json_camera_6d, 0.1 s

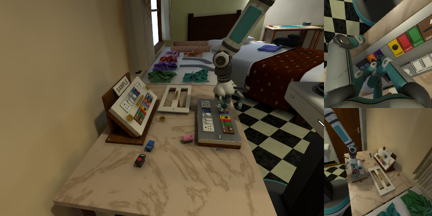R 318 1 834, 24 85 46, -95 12 27, 45, tips 0 -59 147, -20 7 90, 10 12 147, -10 13 147, 14 4 117. Base. Camera 1294, -5 -86 -51
{"arm": {"position": [0.318, 0.001, 0.834], "rotation": [-0.178, 0.506, -0.844, -0.955, 0.118, 0.272], "gripper": 0.045, "thumb": [0.000, -0.059, 0.147], "index": [-0.020, 0.007, 0.090], "middle": [0.010, 0.012, 0.147], "ring": [-0.010, 0.013, 0.147], "little": [0.014, 0.004, 0.117]}, "base": [0.000, 0.000, 0.000]}

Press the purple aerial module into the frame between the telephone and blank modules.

{"arm": {"position": [0.320, -0.005, 0.831], "rotation": [-0.178, 0.506, -0.844, -0.954, 0.119, 0.273], "gripper": 0.047, "thumb": [0.000, -0.059, 0.147], "index": [-0.020, 0.007, 0.093], "middle": [0.010, 0.014, 0.148], "ring": [-0.010, 0.014, 0.148], "little": [0.017, 0.006, 0.113]}, "base": [0.000, 0.000, 0.000]}
